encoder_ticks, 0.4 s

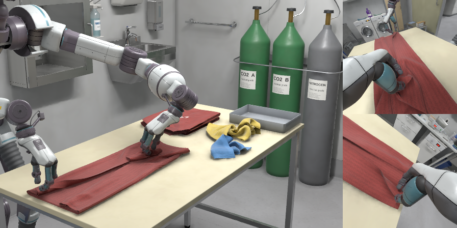R joints 106 62 -104 114 54 -60 64, 654 -274 50, -21 -1 -98, 98 0 -21, 19, tips 22 38 153, 30 77 154, 6 78 154. L joints 92 39 -78 65 116 -82 -66, 740 217 45, -33 1 -95, 2 100 0, 26, tips 21 -35 153, 30 -81 155, 6 -81 155. Torso joints 470. Base. Camera 1918 -1256 764, -56 77 -29, 81 59 0
3253,2749,869,3346,2663,1362,2777,19,22,38,153,30,77,154,6,78,154,3089,2493,1159,2792,3373,1112,1302,26,21,-35,153,30,-81,155,6,-81,155,470,0,0,2048

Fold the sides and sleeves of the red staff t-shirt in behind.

3183,2799,880,3433,2389,1399,2933,19,22,38,154,30,78,154,6,77,154,3077,2522,1171,2848,3360,1144,1271,26,21,-34,153,30,-81,155,6,-81,155,470,0,0,2048
